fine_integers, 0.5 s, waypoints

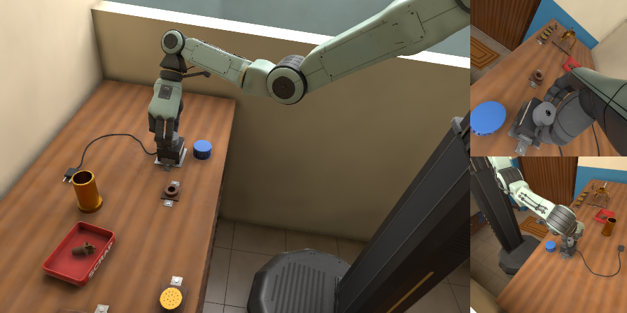R 658 -10 85, 0 0 -100, -10 100 0, 53, tips 19 20 149, 30 92 150, 8 92 150, -13 49 80. Camera 332 671 704, 13 -73 -67, -95 -28 11
65756,-1027,8451,-1500,31350,-23,5301,1930,2016,14864,3026,9224,14982,818,9230,14984,-1328,4874,7970

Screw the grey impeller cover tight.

65769,-1029,8444,-962,31370,-28,4069,1938,2417,14869,3025,8458,14982,815,8407,14983,-1327,4883,7940
